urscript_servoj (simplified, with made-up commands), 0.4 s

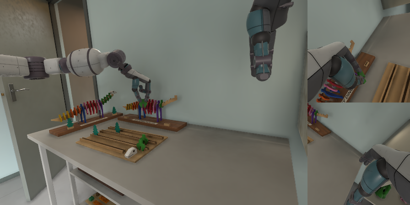R joints 44 139 -41 116 -32 21 155, 518 -620 327, 0 0 -100, 100 0 0, 119, tips 21 -14 152, 30 130 154, 6 130 155. L joints 117 26 -85 93 68 -60 32, 809 -99 199, 1 -1 -100, -77 64 -1, 2, tips 21 -41 153, 24 -71 155, 9 -55 79. Torso joints 387. Base. Camera 90 -601 338, 84 51 -18, 51 -86 -6
right: servoj([0.7645, 2.4222, -0.7124, 2.0255, -0.5528, 0.3707, 2.7105])
right: rq_move(0)
right: set_thumb([0.021, -0.014, 0.152])
right: set_index([0.030, 0.130, 0.154])
right: set_middle([0.006, 0.130, 0.155])
left: servoj([2.0363, 0.4472, -1.4909, 1.6214, 1.1851, -1.0439, 0.5518])
left: rq_move(250)
left: set_thumb([0.021, -0.041, 0.153])
left: set_index([0.024, -0.071, 0.155])
left: set_middle([0.009, -0.055, 0.079])
set_torso([0.387])
set_base([0.000, 0.000, 0.0000])

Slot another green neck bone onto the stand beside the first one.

right: servoj([0.7676, 2.4213, -0.7129, 2.0248, -0.5519, 0.3730, 2.7096])
left: servoj([2.0679, 0.3172, -1.4900, 1.4438, 1.0503, -1.1424, 0.8141])
left: rq_move(255)
left: set_thumb([0.022, -0.049, 0.151])
left: set_index([0.026, -0.063, 0.153])
set_base([0.000, 0.000, -0.0001])
